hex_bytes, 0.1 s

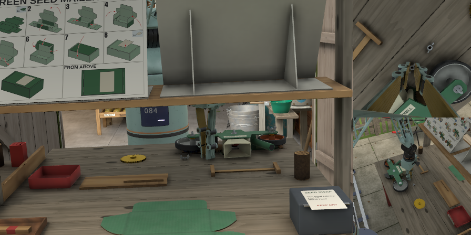R 81 486 1721, 0 100 0, -56 0 83, 15. Camera 1363, -1 21 98, 100 5 0

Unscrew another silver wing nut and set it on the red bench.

801800800800800800D16
